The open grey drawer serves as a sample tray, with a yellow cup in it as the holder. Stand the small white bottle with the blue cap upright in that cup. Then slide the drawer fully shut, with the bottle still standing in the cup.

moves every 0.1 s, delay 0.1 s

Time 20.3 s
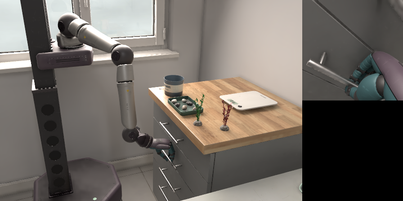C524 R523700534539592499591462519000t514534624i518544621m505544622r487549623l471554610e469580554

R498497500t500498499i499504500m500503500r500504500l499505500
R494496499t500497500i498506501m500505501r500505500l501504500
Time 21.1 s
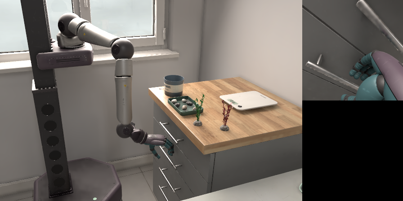C524 R516692533539592499591462517041t515516624i518572625m504573625r488576622l472576609e470573551

R442476483
R441481482i502501500
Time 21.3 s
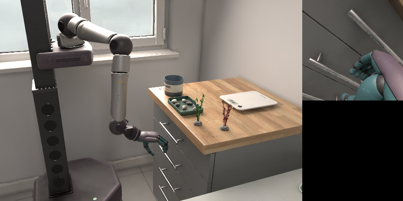C524 R507688530539592499591462517042t515518624i520574625m504575625r488576622l472578609e469568548

R450487484
R463491489
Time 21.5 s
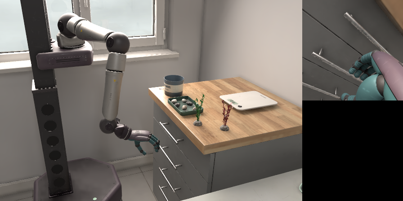C524 R498685527539592499591462517042t515518624i521575625m504575625r488576622l472578609e466565545

R478495494
hold
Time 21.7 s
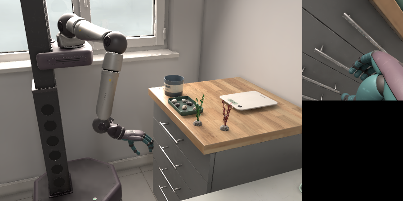C524 R492683525539592500591462517042t515518624i521575625m504575625r488576622l472578609e464564542

hold
hold
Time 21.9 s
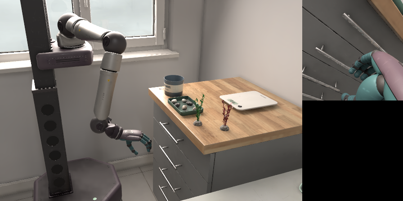C524 R491683525539592500591462518042t515518624i521575625m504575625r488576622l472578609e463564541

hold
hold
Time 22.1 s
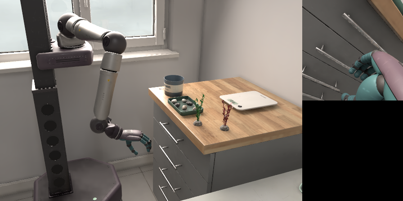C524 R491683525539592500591462517042t515518624i521575625m504575625r488576622l472578609e463564541

hold
hold
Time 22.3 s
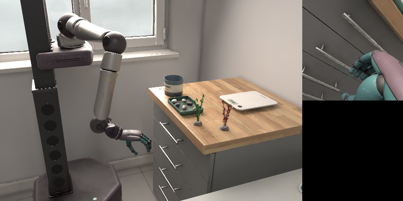C524 R491683525539592500591462517042t515518624i521575625m504575625r488576622l472578609e463564541

hold
hold
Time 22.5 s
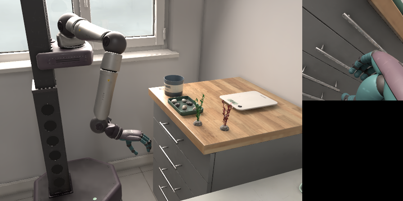C524 R491683525538592500591462517042t515518624i521575625m504575625r488576622l472578609e463564541

hold
hold
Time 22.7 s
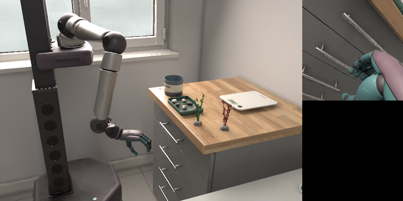C524 R491683525538592500591462517042t515518624i521575625m504575625r488576622l472578609e463564541

done
